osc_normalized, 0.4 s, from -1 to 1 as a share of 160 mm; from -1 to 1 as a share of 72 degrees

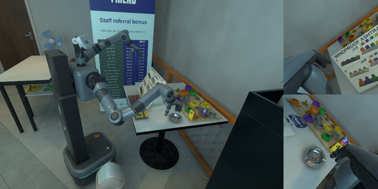R 415 -641 884, -2 0 -100, 98 -19 -2, 96, tips 17 -13 122, 29 107 123, 6 107 125, -13 40 67. L 587 -13 1124, 0 0 -100, -91 41 0, 96, tips 17 13 122, 29 -106 123, 6 -107 125, -18 -107 121. Base. Camera -354 -1100 1484, 61 63 -48, 73 -68 5

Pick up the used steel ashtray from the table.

[0.439, 0.056, -0.189, 0.015, 0.053, 0.007, -0.49, 0.001, 0.086, 0.008, -0.009, -0.110, 0.005, 0.000, -0.101, 0.000, 0.000, 0.000, 0.000, 0.000, 0.000, 0.000, 0.000, 0.000, 0.000, -1.00, 0.000, 0.000, 0.000, 0.000, 0.000, 0.000, 0.000, 0.000, 0.000, 0.000, 0.000, 0.000, 0.000, 0.000, 0.000]
